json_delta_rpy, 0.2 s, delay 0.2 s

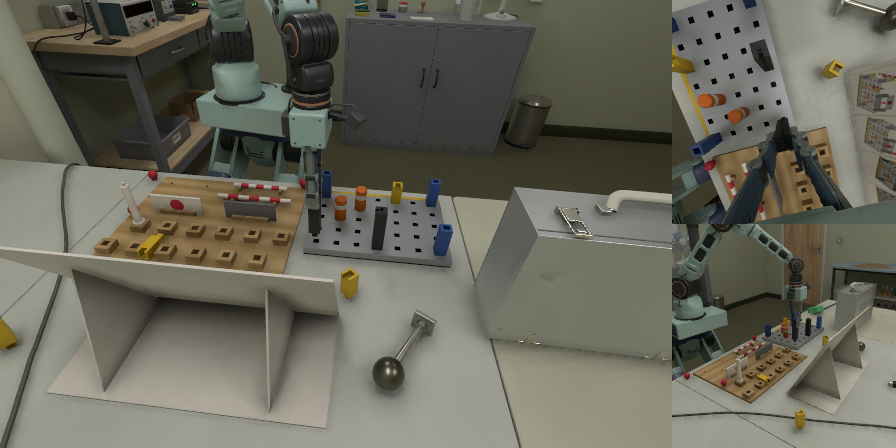R 414 354 143, 1 1 -100, 99 15 1, 23. Base. Camera 961 534 533, -76 -18 -63, -26 97 3

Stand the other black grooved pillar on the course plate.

{"arm": {"position": {"x": 0.8, "y": 0.6, "z": -1.3}, "rotation": {"roll": 0.0, "pitch": 0.0, "yaw": 0.6}, "grip": 0.09}}
